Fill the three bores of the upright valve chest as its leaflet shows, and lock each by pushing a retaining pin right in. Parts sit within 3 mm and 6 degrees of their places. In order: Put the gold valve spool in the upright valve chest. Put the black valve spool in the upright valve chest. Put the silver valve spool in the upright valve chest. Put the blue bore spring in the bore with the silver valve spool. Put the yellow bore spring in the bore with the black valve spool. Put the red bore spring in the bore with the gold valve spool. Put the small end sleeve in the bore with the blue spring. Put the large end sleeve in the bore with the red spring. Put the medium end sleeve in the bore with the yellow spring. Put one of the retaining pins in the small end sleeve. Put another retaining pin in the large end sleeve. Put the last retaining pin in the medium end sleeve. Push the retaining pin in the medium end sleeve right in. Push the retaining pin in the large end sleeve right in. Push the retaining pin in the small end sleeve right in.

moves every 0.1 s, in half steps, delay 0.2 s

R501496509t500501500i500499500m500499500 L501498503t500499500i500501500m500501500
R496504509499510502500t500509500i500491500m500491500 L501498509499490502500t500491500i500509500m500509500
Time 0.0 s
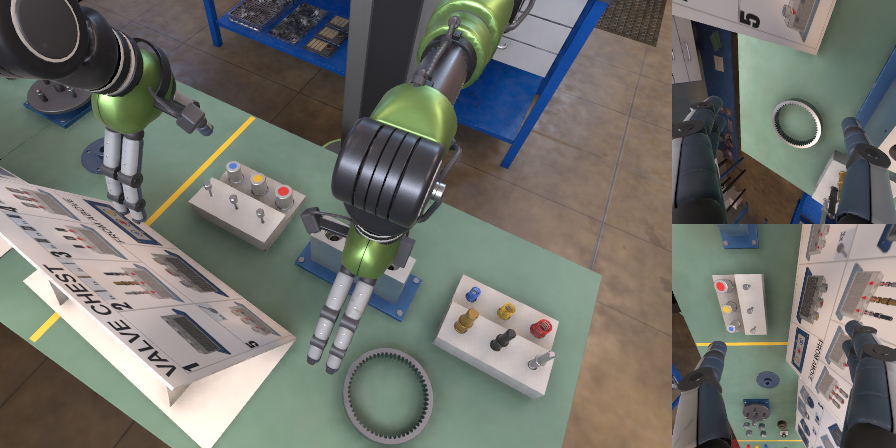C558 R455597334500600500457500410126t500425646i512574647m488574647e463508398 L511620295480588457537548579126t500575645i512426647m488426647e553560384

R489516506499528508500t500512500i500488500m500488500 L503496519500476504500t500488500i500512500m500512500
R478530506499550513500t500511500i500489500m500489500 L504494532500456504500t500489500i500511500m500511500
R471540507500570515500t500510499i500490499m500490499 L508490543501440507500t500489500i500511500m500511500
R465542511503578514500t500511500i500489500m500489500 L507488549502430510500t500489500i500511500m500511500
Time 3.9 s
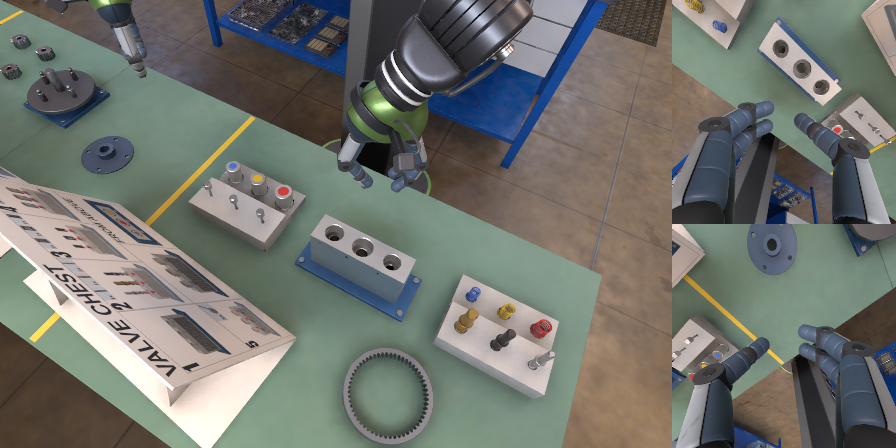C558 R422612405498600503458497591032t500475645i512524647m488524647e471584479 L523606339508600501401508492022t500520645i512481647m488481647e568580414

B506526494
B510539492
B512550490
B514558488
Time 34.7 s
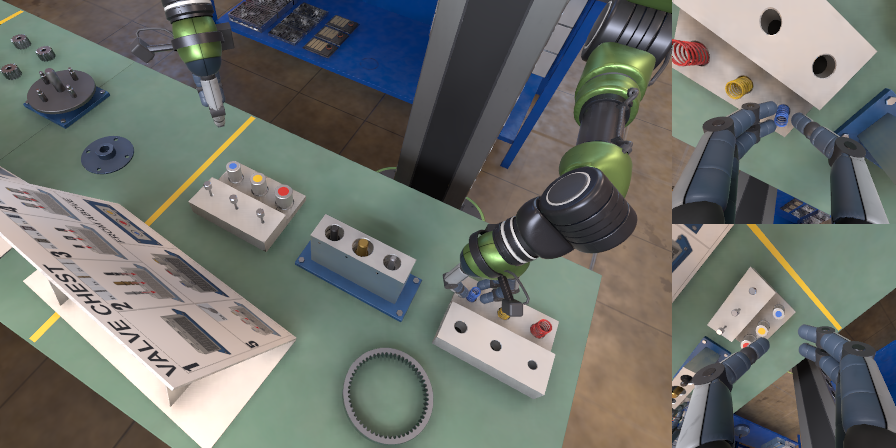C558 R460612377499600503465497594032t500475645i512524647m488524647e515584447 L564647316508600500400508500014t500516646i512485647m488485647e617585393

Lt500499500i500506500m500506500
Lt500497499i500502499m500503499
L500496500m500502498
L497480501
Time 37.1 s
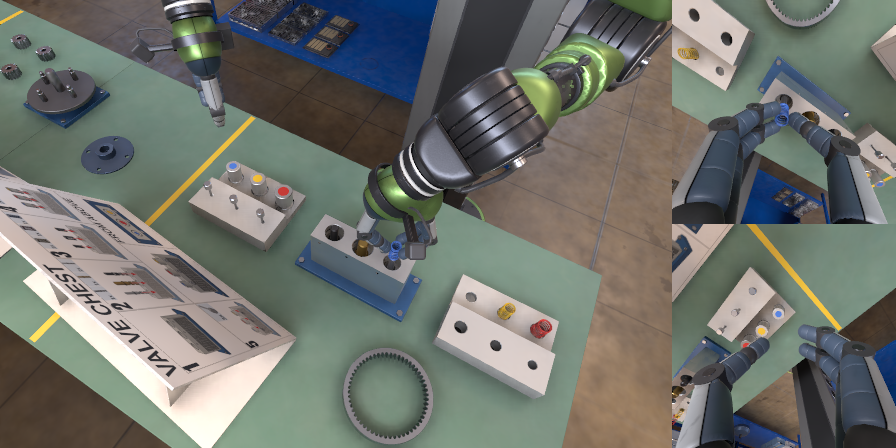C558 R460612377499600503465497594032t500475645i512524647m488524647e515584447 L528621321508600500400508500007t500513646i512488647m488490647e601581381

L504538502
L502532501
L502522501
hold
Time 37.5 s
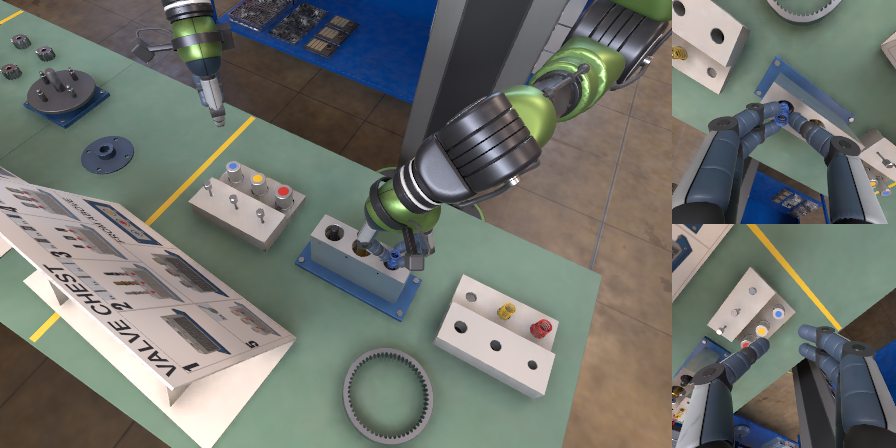C558 R460611377499600503465497594032t500475645i512524647m488524647e515584447 L529628321507600500400507500007t500513646i512488647m488490647e603582383

hold
hold
hold
L501500503t500498500i500501500m500501500
Lt500499500i500501500m500501500
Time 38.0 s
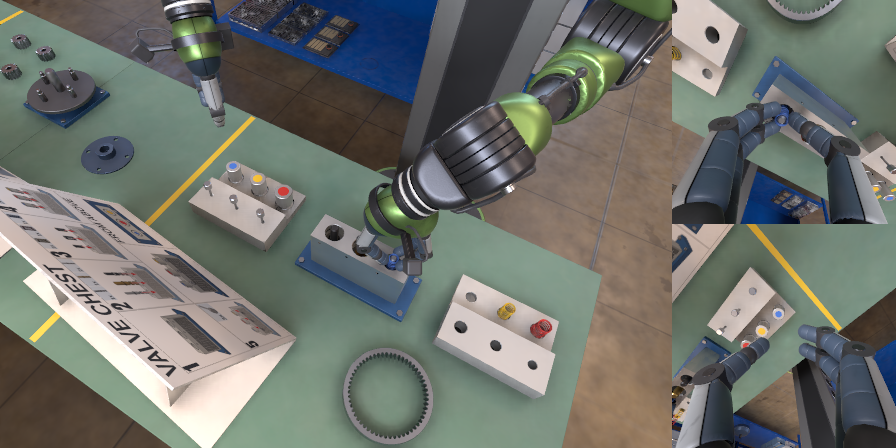C558 R460612377499600503465497594032t500475645i512524647m488524647e515584447 L529630321506600500400506500007t500513646i512488647m488490647e603582383

Lt500502500i500498500m500498500
Lt500504500i500497500m500497500
L502502501t500505500i500496500m500496500
L502496501t500509500i500492500m500491500
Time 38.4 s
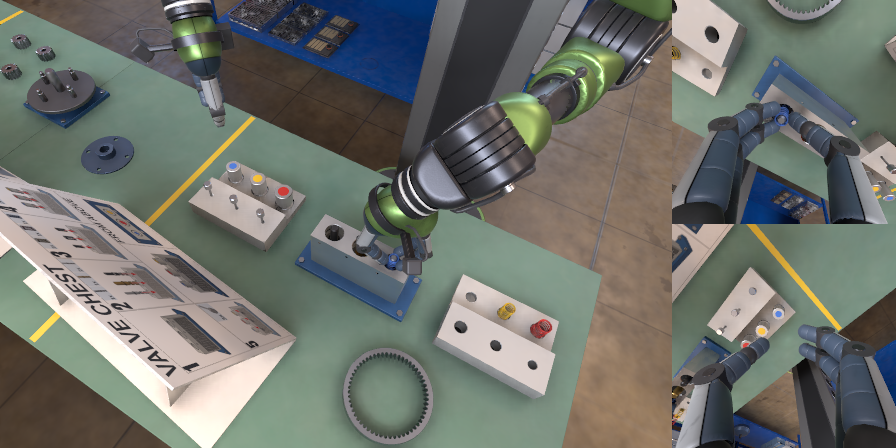C558 R460611377499600503465497594032t500475645i512524647m488524647e515584447 L529630321506600500400506500009t500513646i512487647m488489647e603582383

L507472499t500510500
L519448497t500509500
L551448487t500503500i500498500
L587470479t500499500
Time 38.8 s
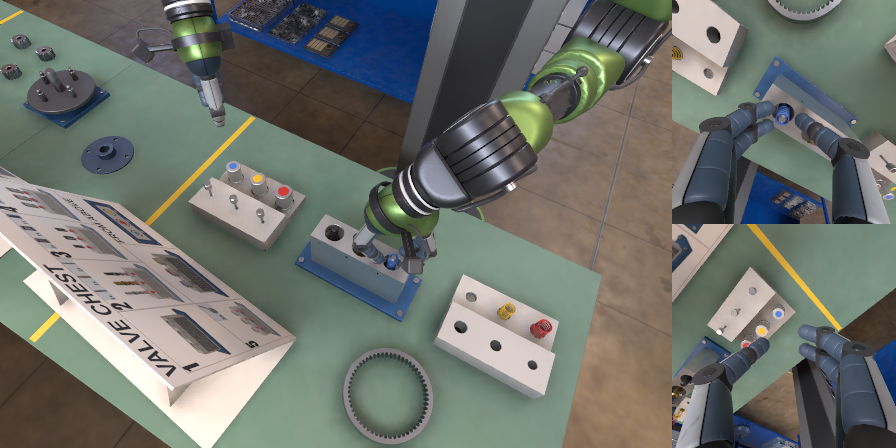C558 R460612377499600503465497594032t500475645i512524647m488524647e515584447 L530627321506600500400506500027t500524646i512479647m488480647e603582383

L616506473
L628534470t500498500
L631554469501500498500
L630562466
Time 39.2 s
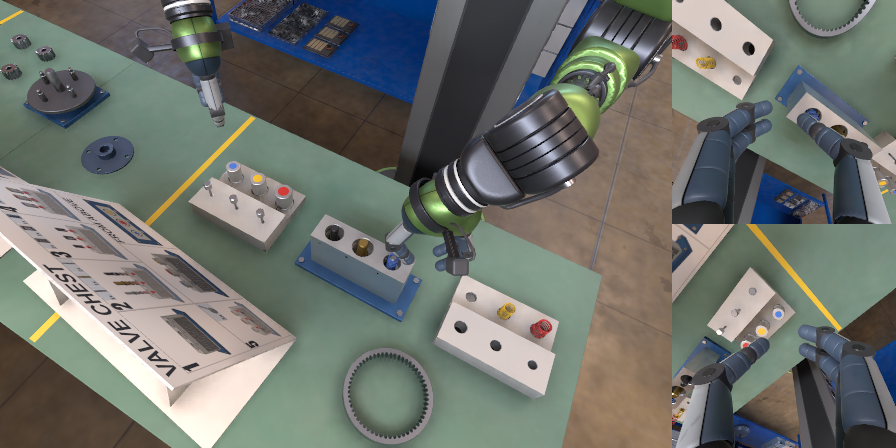C558 R460611377499600503465497594032t500475645i512524647m488524647e515584447 L545625317506600500400506500027t500523646i512479647m488479647e610583386

L629564468
L624566470
L609566475499500497500
L585566480
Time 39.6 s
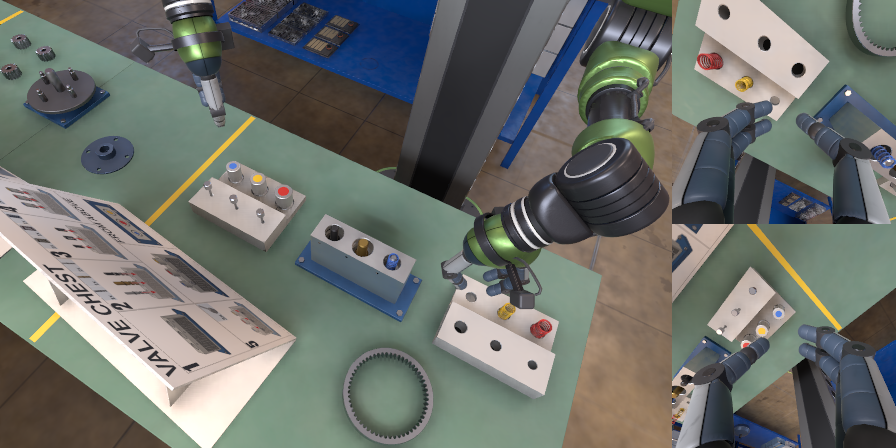C558 R460612377499600503465497594032t500475645i512524647m488524647e515584447 L565635312507600500400507500026t500522646i512479647m488479647e616584390

L558560488
L533550494
L516532498
hold
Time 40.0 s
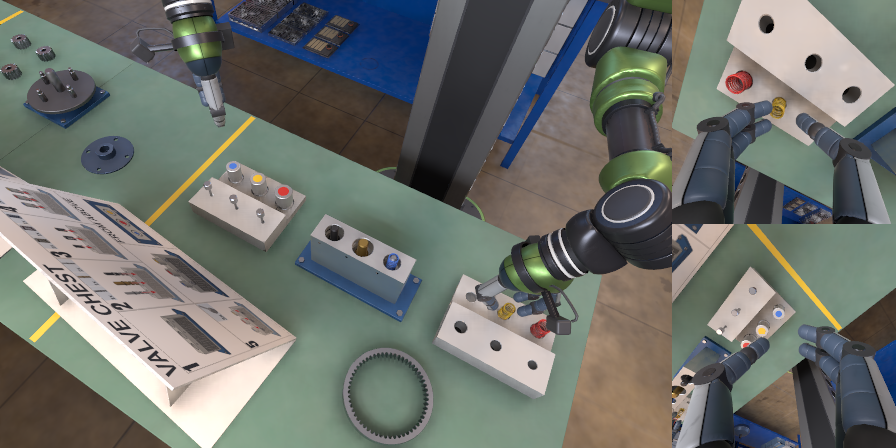C558 R460611377499600503465497594032t500475645i512524647m488524647e515584447 L576644309507600500400507500026t500522646i512479647m488479647e617584391

hold
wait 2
Lt500494500i500506500m500506500
hold
Lt500494500i500506500m500506500
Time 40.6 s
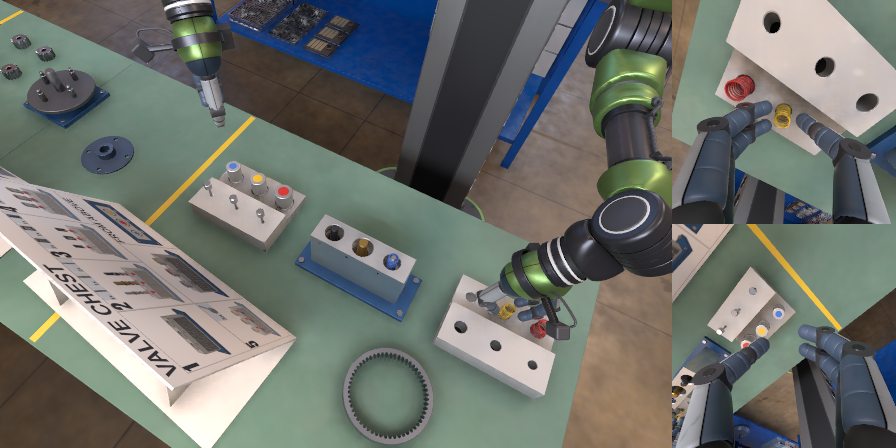C558 R460611377499600503465497594032t500475645i512524647m488524647e515584447 L577647309508600500400508500026t500522646i512479647m488479647e617584391

Lt500494499i500507499m500507499
Lt500494500i500506500m500507500
Lt500497500i500506500
L499486502t500498499i500502499m500502499
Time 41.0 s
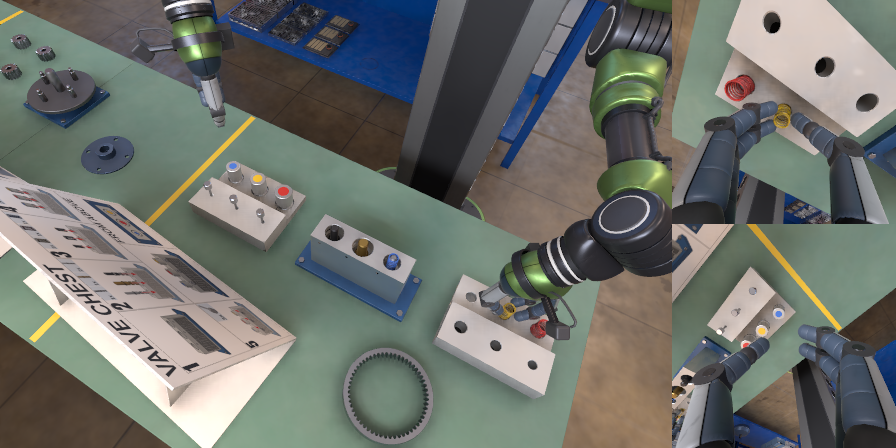C558 R460611377499600503465497594032t500475645i512524647m488524647e515584447 L577647309508600500400508500013t500515646i512486647m488486647e617584391

L497464503m500502498
L483438508
L462418517i500501499
L434412526
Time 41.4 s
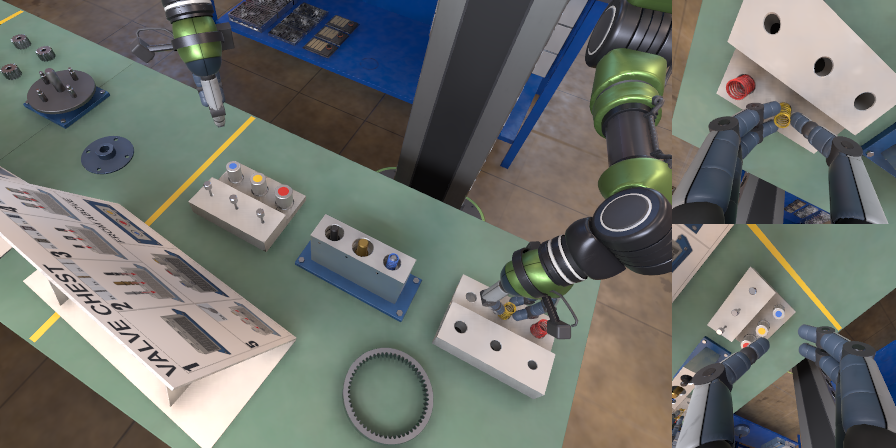C558 R460611377499600503465496594032t500475645i512524647m488524647e515584447 L576646309508600500400508500010t500515646i512488647m488487647e617584391

L406420536
L383432544
L373442548
L368446548
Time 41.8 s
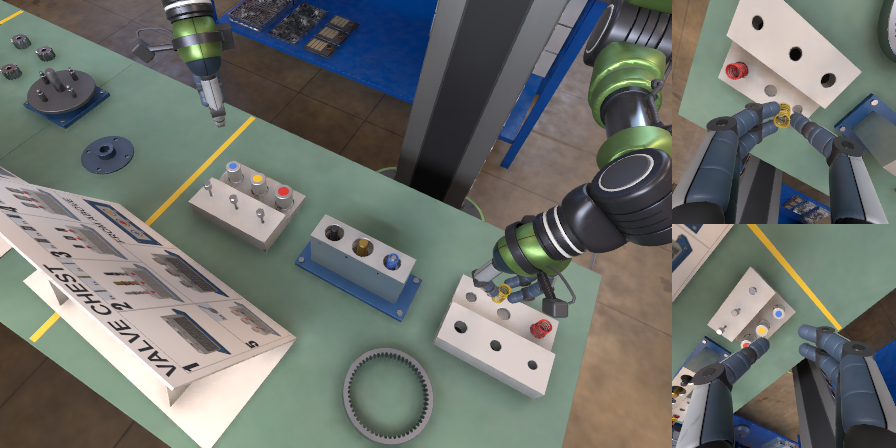C558 R460611377499600503465496594032t500475645i512524647m488524647e515584447 L566632313508600500400508500010t500515646i512487647m488487647e615584390

L368448550
L368448550
L368450550
L366450549
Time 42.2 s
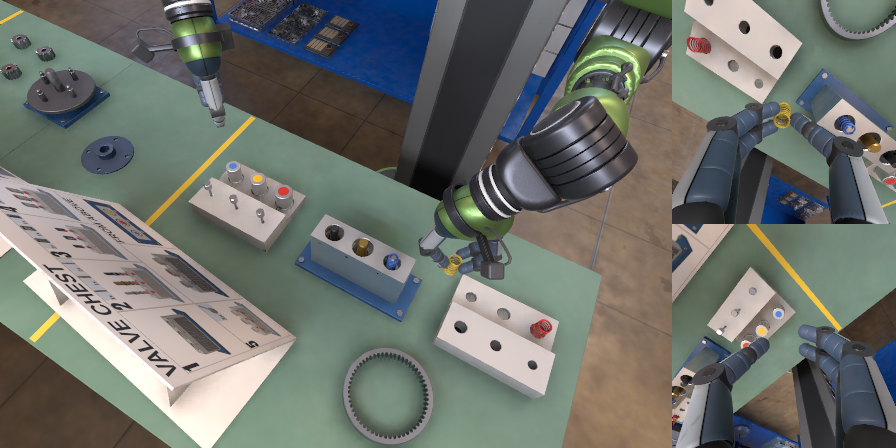C558 R460612377499600503465496594032t500475645i512524647m488524647e515584447 L548624319508600500400508500010t500515646i512487647m488487647e611584388

L365450551
L370462551
L377484548
L400512540
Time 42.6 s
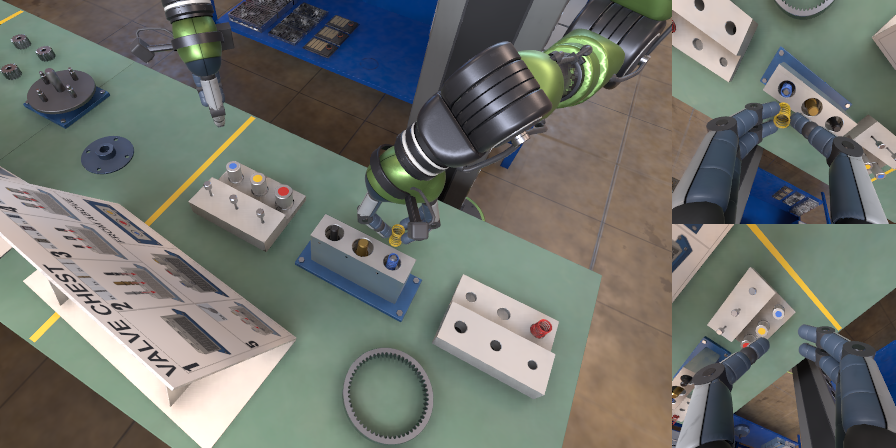C558 R460612377499600503465496594032t500475645i512524647m488524647e515584447 L523616328508600500400508500010t500515646i512487647m488487647e598580382

L434536526
L468540514
L489530506
hold
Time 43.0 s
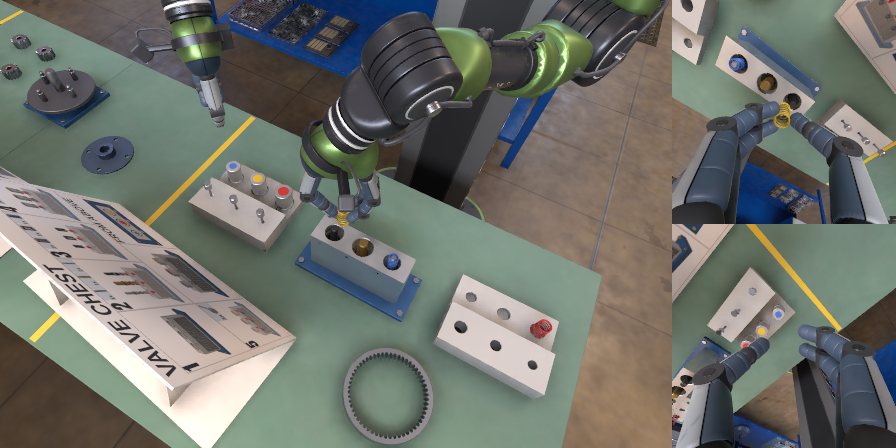C558 R459612377499600503465497594032t500475645i512524647m488524647e515584447 L509616333508600500400508500010t500515646i512487647m488487647e592578381

hold
hold
hold
L504512502498500504500
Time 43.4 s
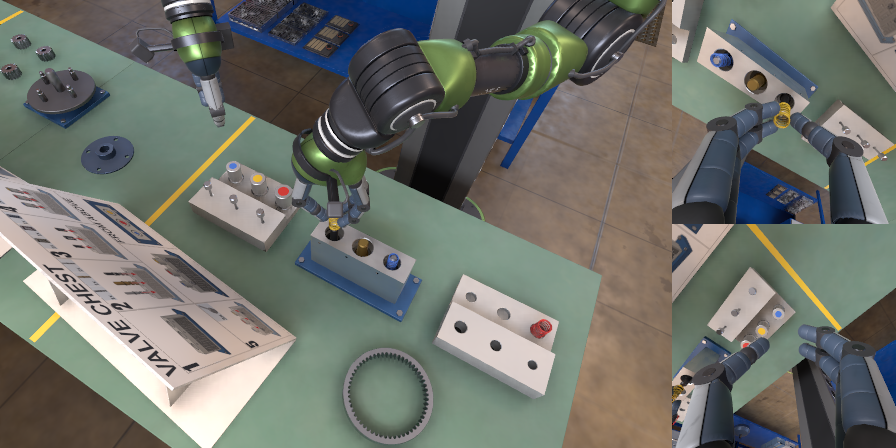C558 R460612377499600503465497594032t500475645i512524647m488524647e515584447 L507620334508600500400508500010t500515646i512487647m488487647e591578381

L506526502497500507500
L506538502
L506540502
L504538502
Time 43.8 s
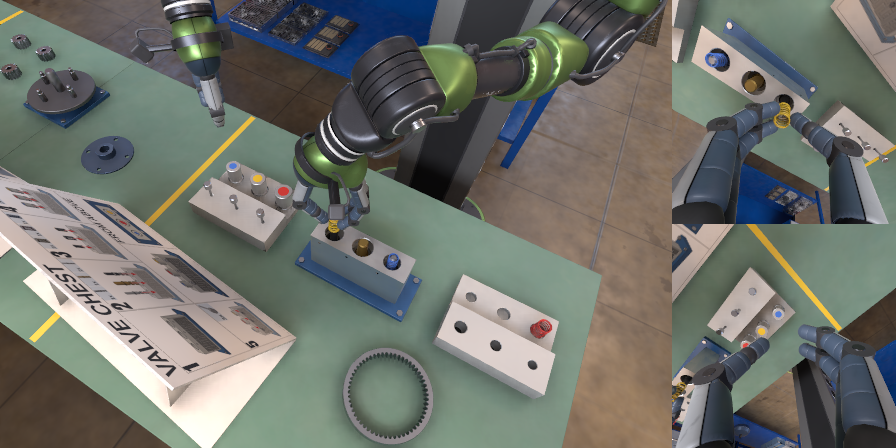C558 R459612377499600503465497594032t500475645i512524647m488524647e515584447 L507624334505600499400505500010t500515646i512487647m488487647e593579382

L504534502
L502522501
hold
hold
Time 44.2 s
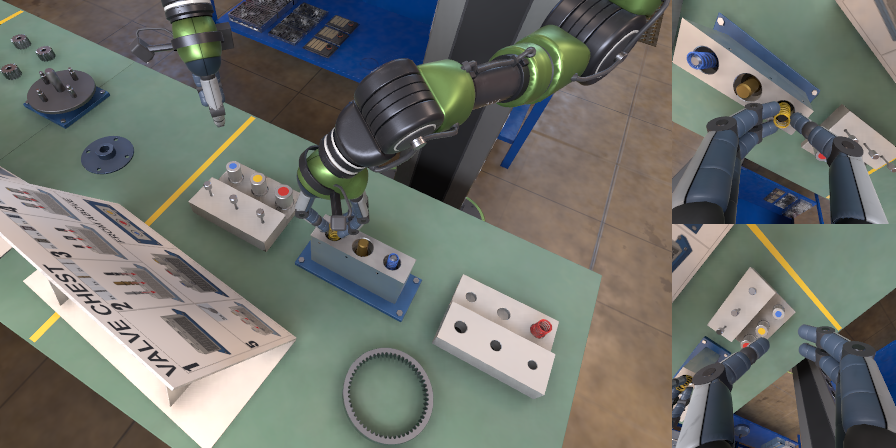C558 R460612377499600503465497594032t500475645i512524647m488524647e515584447 L507629334505600499400505500010t500515646i512487647m488487647e594579383

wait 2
L502500501t500499500i500501500m500501500
Lt500501500i500501500m500501500
Lt500502500i500498500m500498500
L502500501t500503500i500497500m500497500
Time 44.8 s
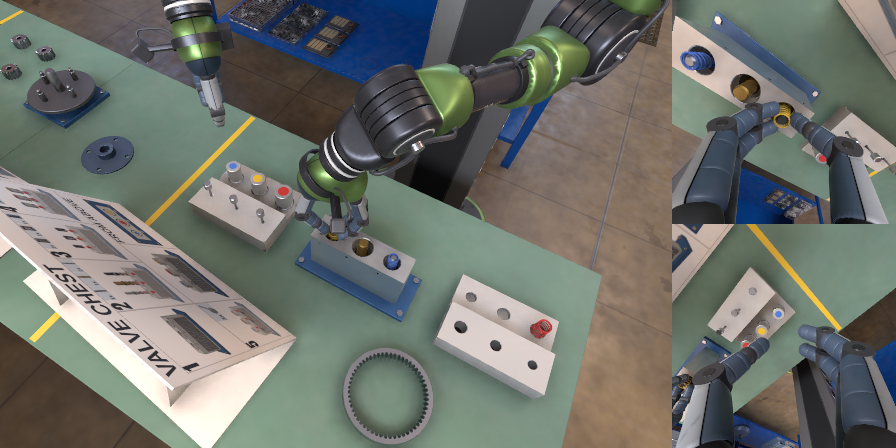C558 R460612377499600503465497594032t500475645i512524647m488524647e515584447 L507630334505600499400505500011t500515646i512487647m488487647e594579383

Lt500504500i500495500m500495500
L502496501t500508500i500492500m500492500
L504472502t500509500
L507446499t500508500
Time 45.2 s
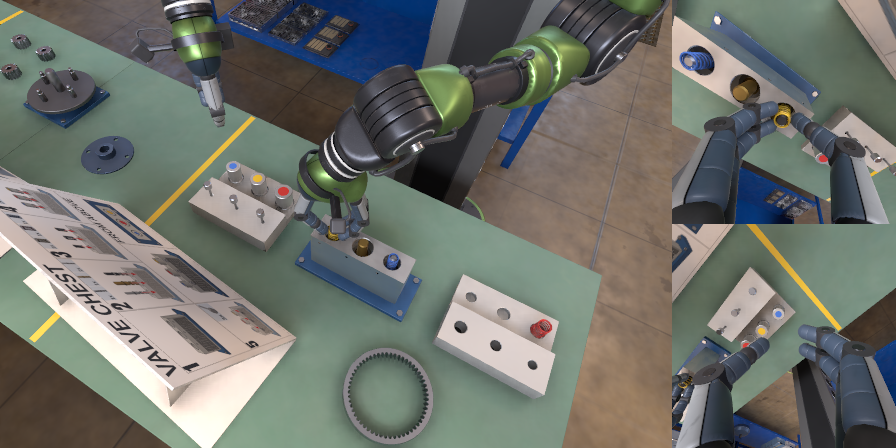C558 R460612377499600503465497594032t500475645i512524647m488524647e515584447 L507630334505600499400505500017t500518645i512484647m488483647e594579383

L528424490t500502500
L556420481t500499500
L588450468
L611486458501500498500
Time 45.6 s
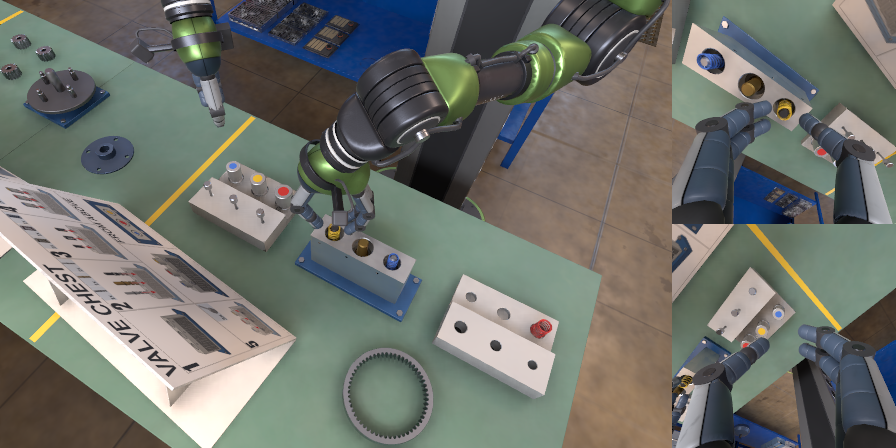C558 R459612377499600503465497594032t500475645i512524647m488524647e515584447 L508624333504600498400504500031t500526645i512478647m488478647e594579383

L624518453t500499500
L627534452
L627540452501500498500
L627542452
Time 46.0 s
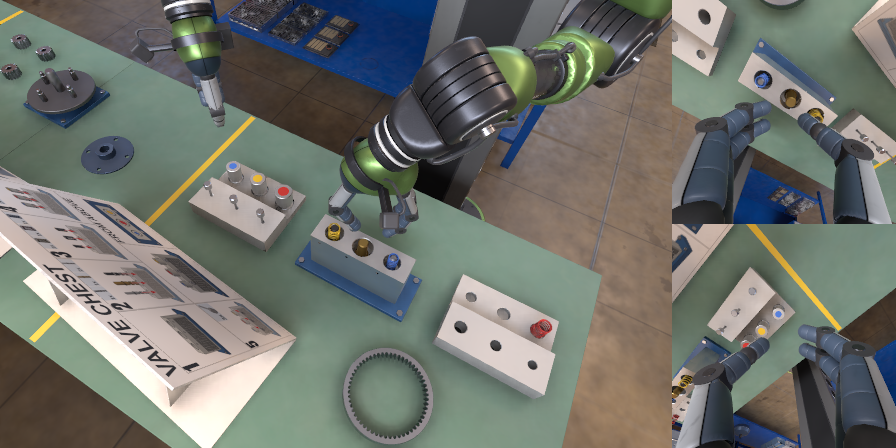C558 R460612377499600503465497594032t500475645i512524647m488524647e515584447 L523619328505600499400505499029t500524645i512478647m488478647e602581384

L626540454502500496500
L626540454
L627542452
L627542452
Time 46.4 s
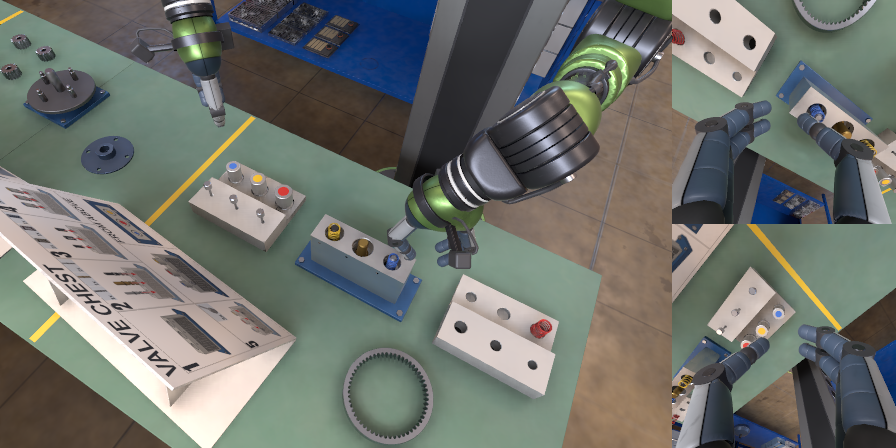C558 R460612377499600503465497594032t500475645i512524647m488524647e515584447 L545626319505600500400505500028t500523645i512478647m488478647e612584388

L627542452499500497500
L627542452
L626544454
L621546456
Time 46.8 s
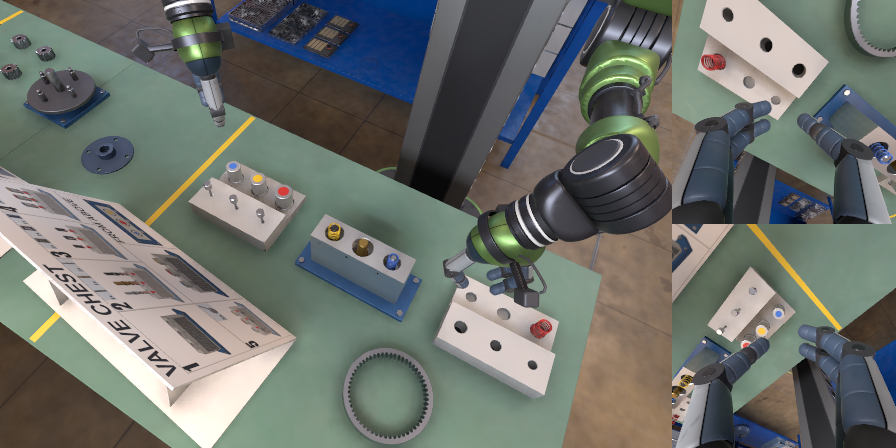C558 R460611377499600503465497594032t500475645i512524647m488524647e515584447 L563632312506600500400506500028t500523645i512478647m488478647e615584389

L603548462499498497500
L581550469
L554548482
L532542492501500498500
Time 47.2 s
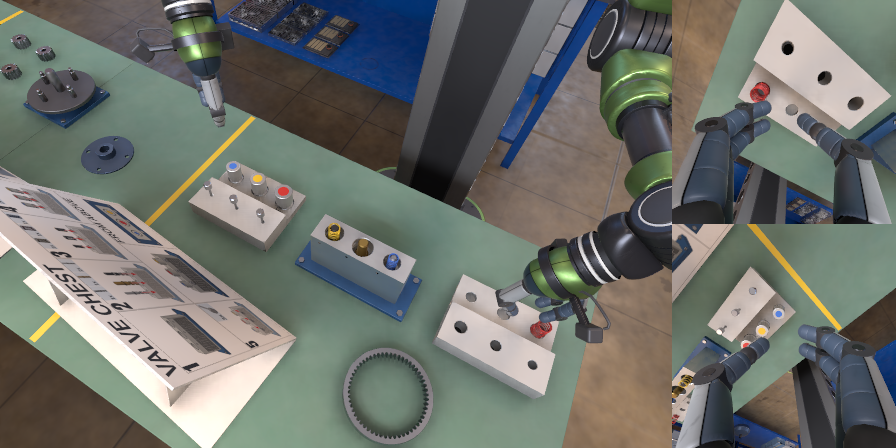C558 R460611377499600503465497594032t500475645i512524647m488524647e515584447 L584640304507600500400507499028t500523645i512478647m488478647e618584388

L514528497
hold
hold
hold
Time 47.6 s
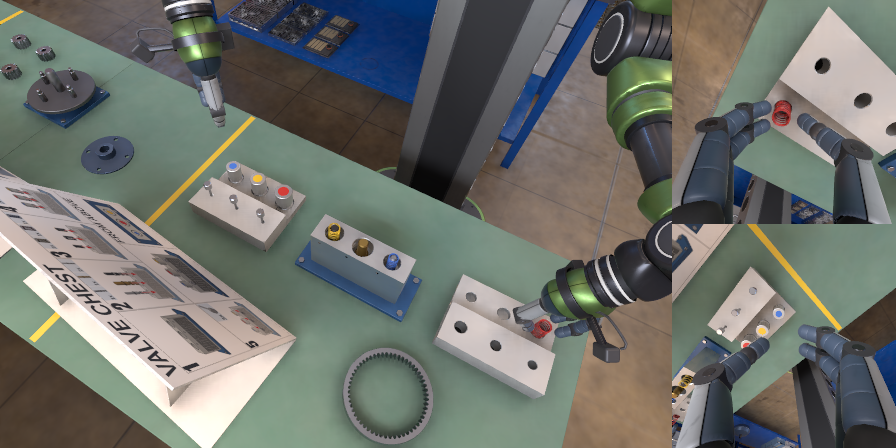C558 R460611377499600503465497594032t500475645i512524647m488524647e515584447 L589647302507600500400507499028t500523645i512478647m488478647e618584387

hold
hold
hold
L499500502
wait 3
Lt500496500i500505500m500505500
Lt500495500i500506500m500506500
Lt500495500m500506500
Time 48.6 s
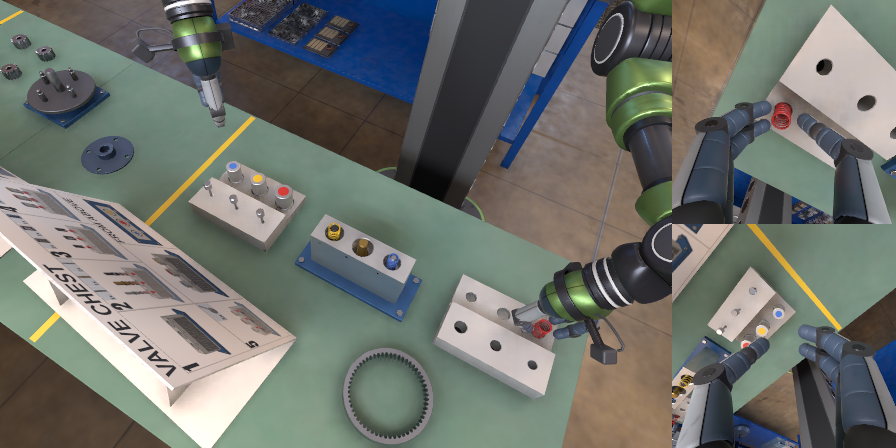C558 R460611377499600503465496594032t500475645i512524647m488524647e515584447 L589647302508600500400508499028t500523645i512478647m488478647e618584387

Lt500495500i500506500m500506500
Lt500495500i500506500m500506500
Lt500495500i500506500m500506500
L501494503t500499499i500502499m500502499
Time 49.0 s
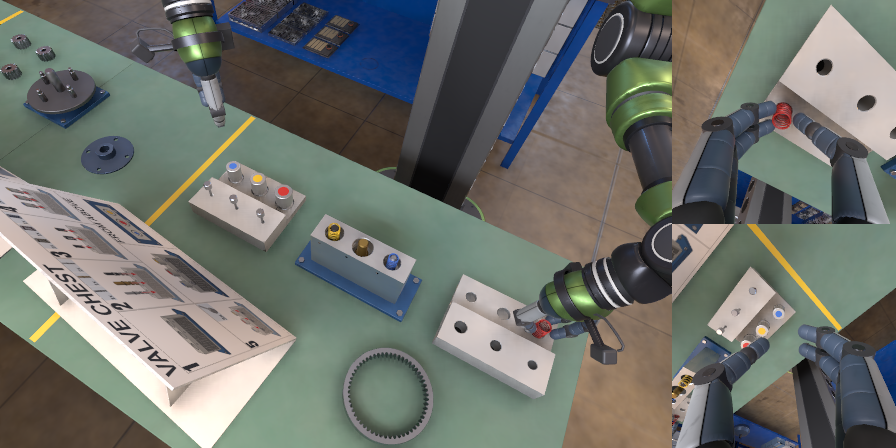C558 R460611377499600503465496594032t500475645i512524647m488524647e515584447 L589647302508600500400508499016t500517646i512485647m488485647e618584387

L498476504t500498498m500503498
L493454506m500502498
L474428511t500497499
L451416518t500498500
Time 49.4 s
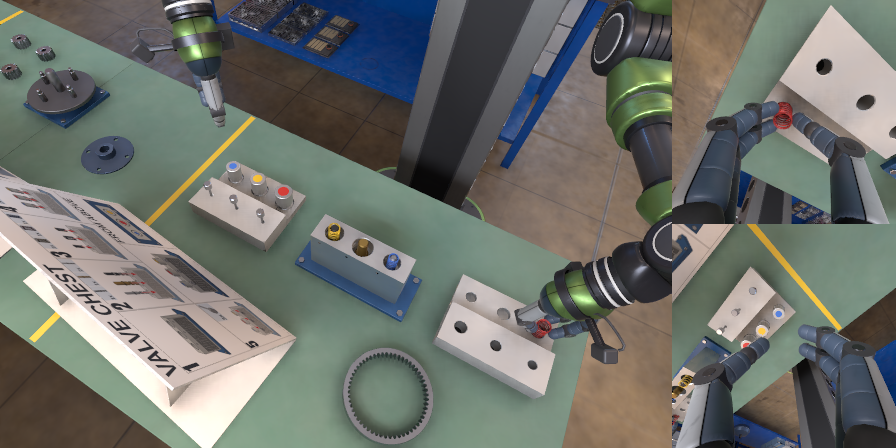C558 R460611377499600503465496594032t500475645i512524647m488524647e515584447 L589647302508600500400508499014t500517645i512486647m488486647e618584387

L419420531
L396434540
L380448547
L372456550
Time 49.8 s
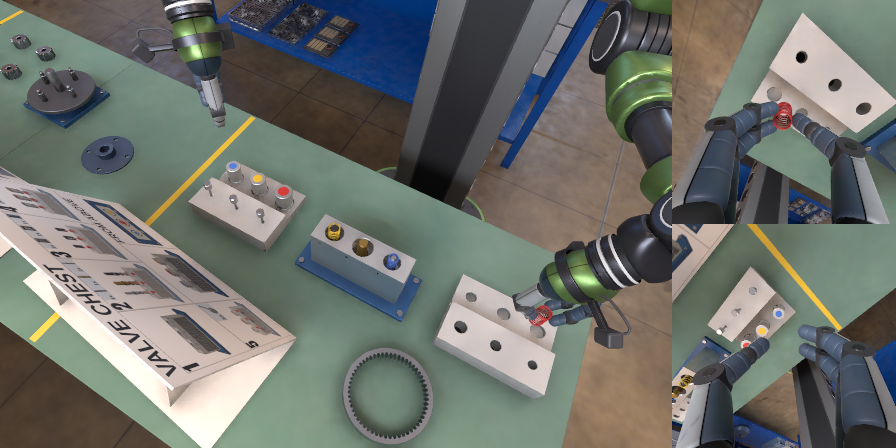C558 R460611377499600503465496594032t500475645i512524647m488524647e515584447 L580634305508600500400508499014t500517645i512486647m488486647e617584388

L370458551
L368458550
L368458550
L370460551501500503500
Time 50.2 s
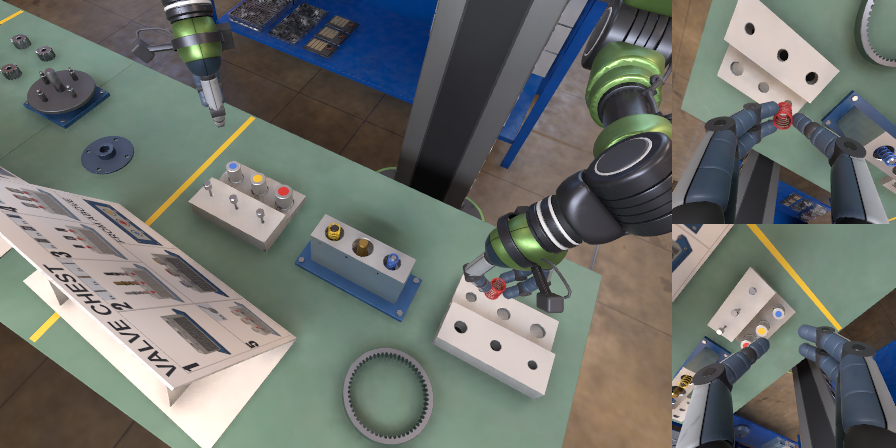C558 R460612377499600503465496594032t500475645i512524647m488524647e515584447 L563627311508600500400508499014t500517646i512486647m488486647e614584388

L370460551
L370462551500500504500
L372468550
L380478547
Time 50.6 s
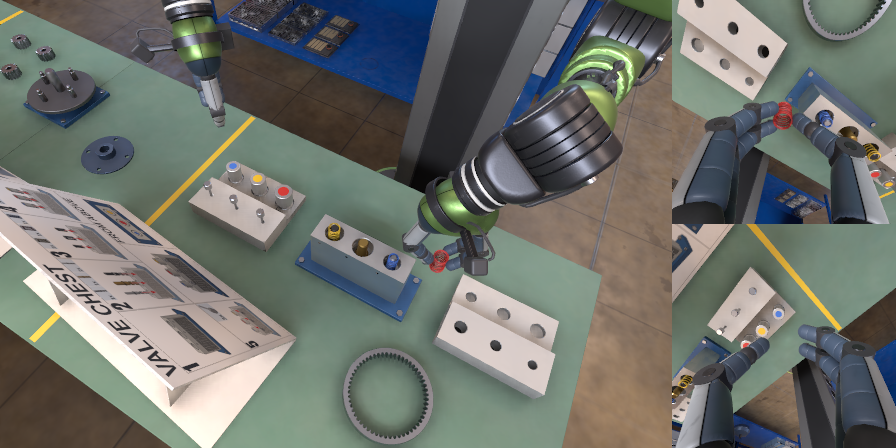C558 R460611377499600503465496594032t500475645i512524647m488524647e515584447 L542621319508600500400508499014t500517646i512486647m488486647e608583385

L406498536
L437516525
L468522514
hold
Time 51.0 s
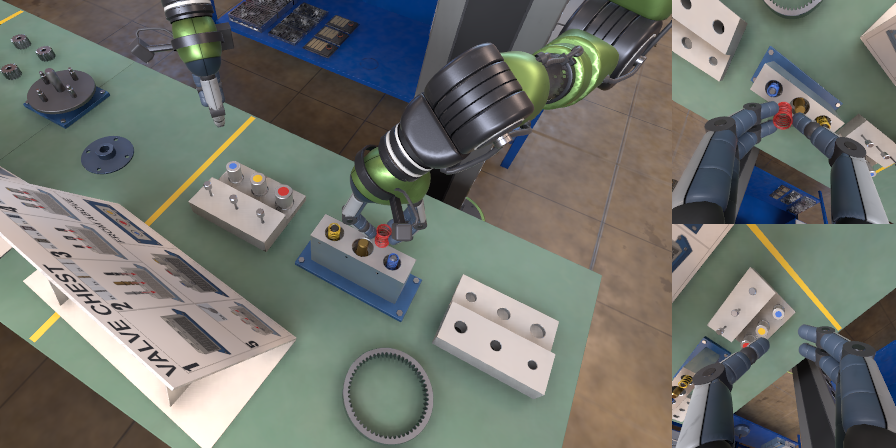C558 R460612377499600503465496594032t500475645i512524647m488524647e515584447 L522617326507600500400507499014t500517646i512486647m488486647e599580382

hold
hold
hold
hold
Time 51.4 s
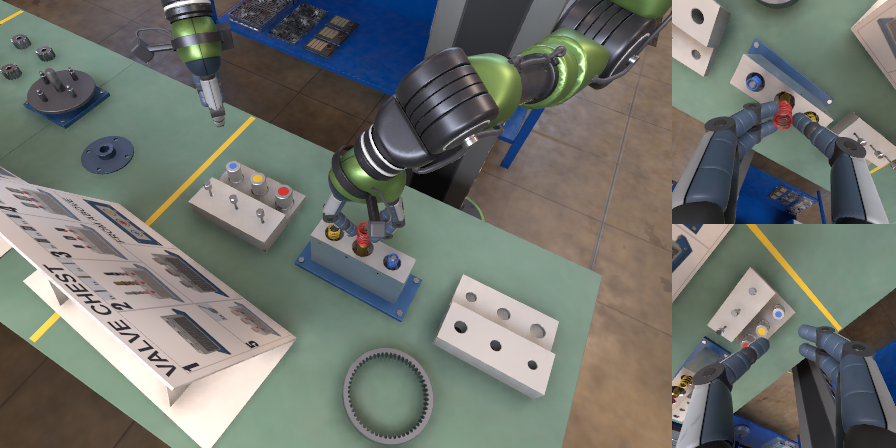C558 R460612377499600503465497594032t500475645i512524647m488524647e515584447 L518620327507600500400507499014t500517646i512486647m488486647e597580382

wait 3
L506512501498500504500
L508526501498500506500
L508538501498500506500
L504542500
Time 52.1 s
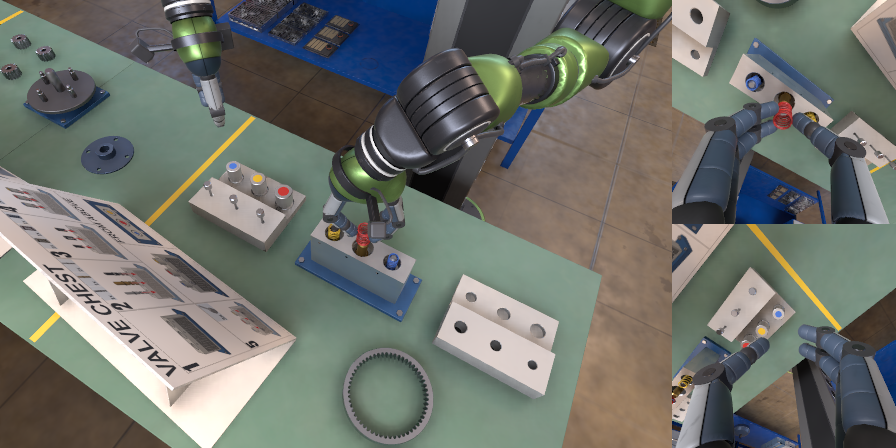C558 R460612377499600503465497594032t500475645i512524647m488524647e515584447 L518621327506600500400506499014t500517646i512486647m488486647e598580382

L502538501
L502534501
hold
hold
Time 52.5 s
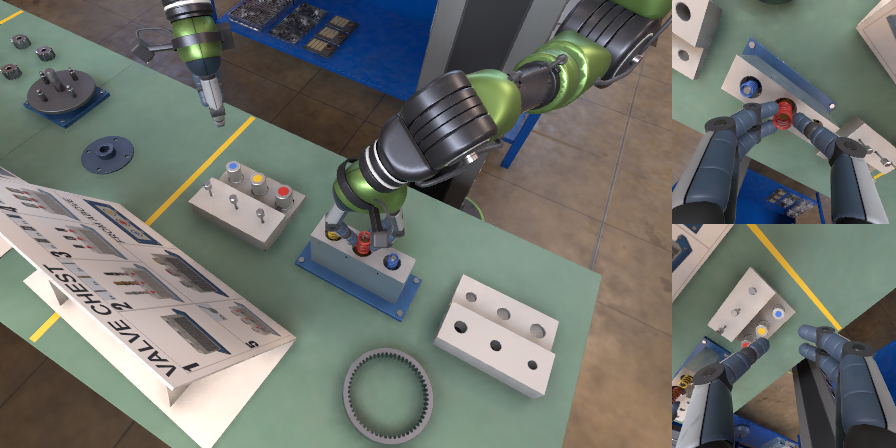C558 R460611377499600503465497594032t500475645i512524647m488524647e515584447 L519627327504600499400504499014t500517646i512486647m488486647e600581383

hold
L504500502
hold
hold
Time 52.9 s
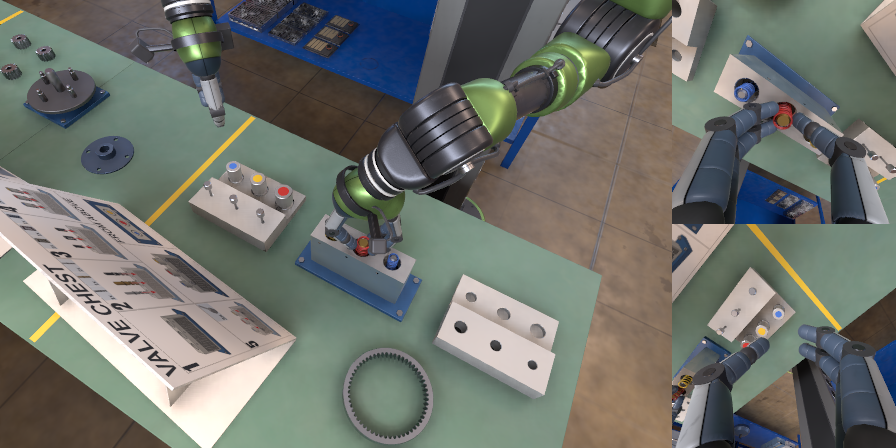C558 R460612377499600503465497594032t500475645i512524647m488524647e515584447 L519630327504600499400504499014t500517646i512486647m488486647e600581384

R502508501 L502500501i500501500m500501500
R503518499 Lt500501500i500501500m500501500
R504530500 Lt500502500i500498500m500498500
R505538498 L501500503t500503500i500497500m500497500
R505546498 Lt500504500i500495500m500495500
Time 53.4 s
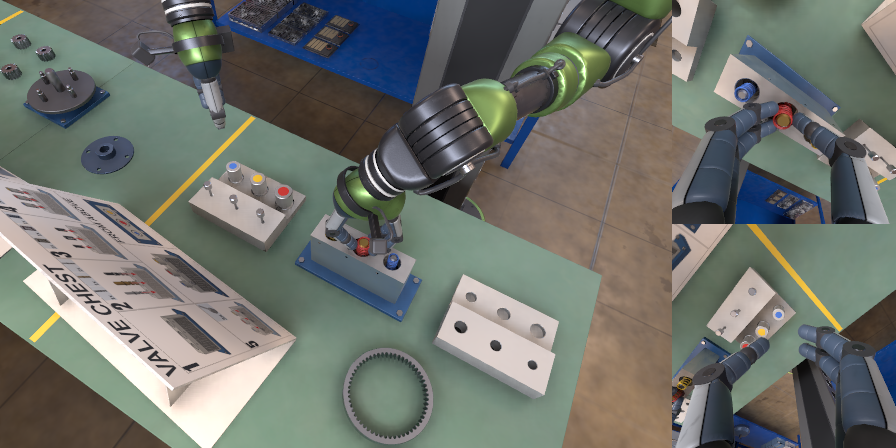C558 R460613377499600503465497594032t500475645i512524647m488524647e515584447 L519630327504600499400504499015t500518646i512486647m488486647e600581384

R505552498 L501494503t500508500i500491500m500491500
R505558498 L502468501t500508500
R505562498 L508440497
R503562497 L534426482t500501500
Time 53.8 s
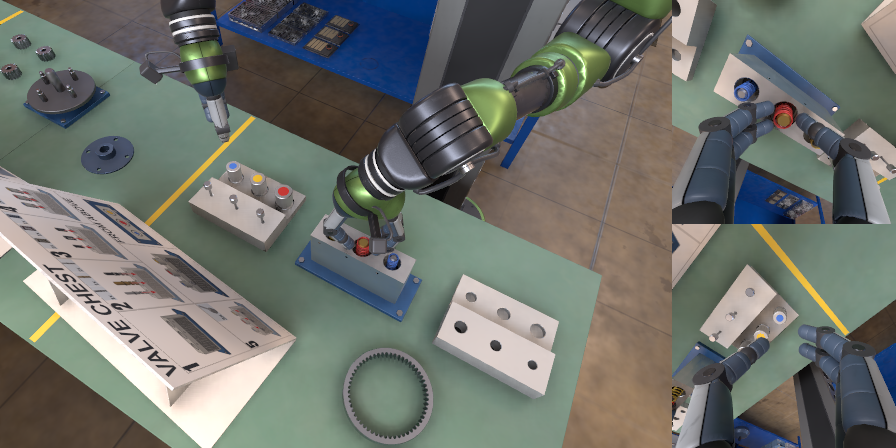C558 R460621376499600503465496594032t500475645i512524647m488524647e516584448 L519630328504600499400504499027t500524646i512479647m488479647e600581384

R505562498 L567432466t500499500
R506560496 L602456450t500498500
R506558496 L622480439
R506554496 L633496433
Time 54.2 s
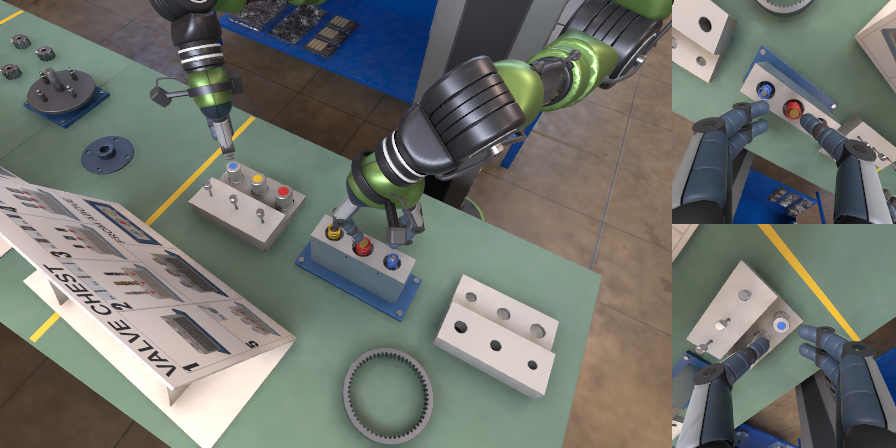C558 R460632376499600503465496594032t500475645i512524647m488524647e518584449 L526619323503600499400503499033t500526646i512476647m488476647e603581383

R505548498 L638502431
R504540500 L638504431
R502532501 L638504431
R502524501 L634504431
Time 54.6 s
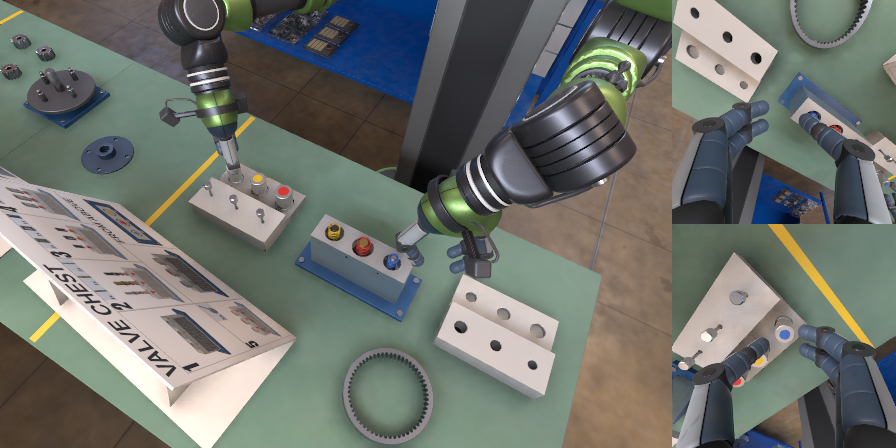C558 R461639375499600503465496594032t500475645i512524647m488524647e518584449 L545618314503600499400503499033t500525646i512476647m488476647e608582383

R501520503 L628504435
R501518503 L611504445
R501518503 L588502457
L555500473
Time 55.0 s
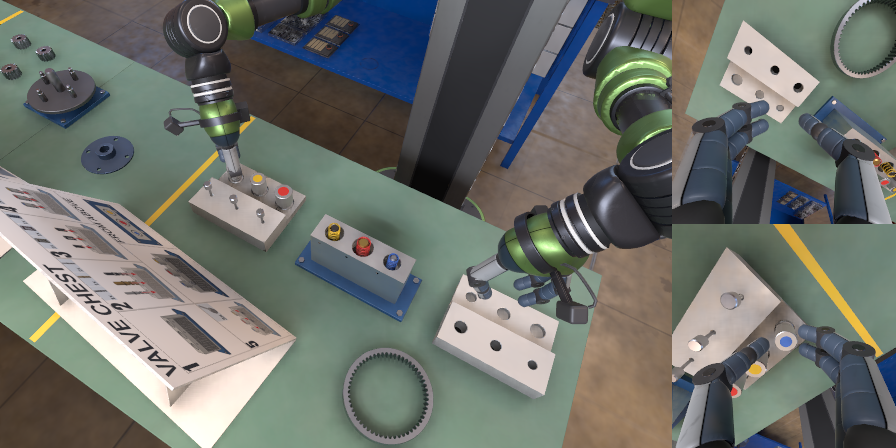C558 R461644375499600503465497594032t500475645i512524647m488524647e518584449 L568619302503600499400503499033t500525646i512476647m488476647e613583381

hold
L510500498
hold
L501500503500500500500
